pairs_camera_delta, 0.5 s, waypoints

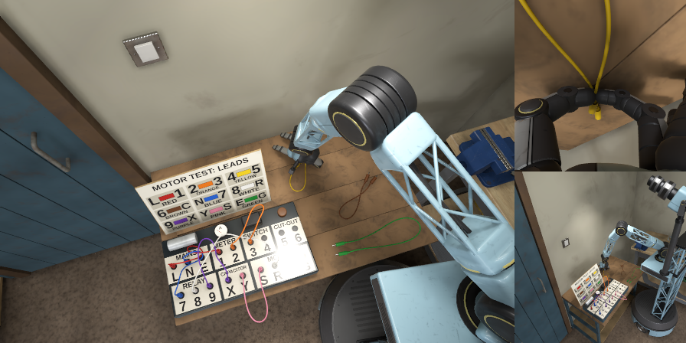R 193 -59 1299, 16 15 98, -83 -52 21, 0, tips 0 -18 156, 30 122 159, 0 3 159, -30 122 159. Camera 1172, -6 -42 -91

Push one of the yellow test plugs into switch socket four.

position x=-3 y=-24 z=-53 rotation rx=+0.1 ry=-0.1 rz=+0.1 thumb thumb_x=+0 thumb_y=+4 thumb_z=+0 index index_x=+0 index_y=-15 index_z=+10 middle middle_x=+0 middle_y=-4 middle_z=-2 ring ring_x=+0 ring_y=-15 ring_z=+10
